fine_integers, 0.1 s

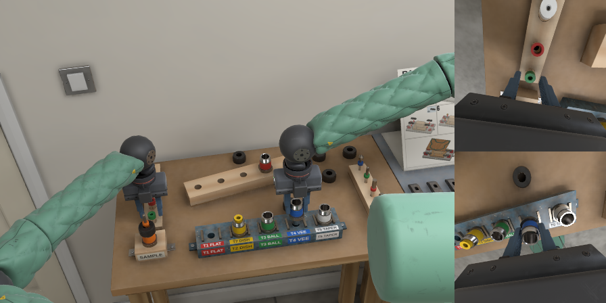R 668 -79 99, 0 0 -100, -24 -97 0, 34. L 845 272 51, 0 0 -100, -20 -98 0, 38. Base. Camera -167 324 1041, 75 -21 -63, -32 -95 -7
66835,-7924,9891,-31174,3801,-57,3362,84515,27170,5106,-31235,3183,-17,3833,0,0,0

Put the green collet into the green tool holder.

66784,-7966,8241,-31164,3798,-67,45,84566,27178,4756,-31228,3177,-15,33,3,5,3
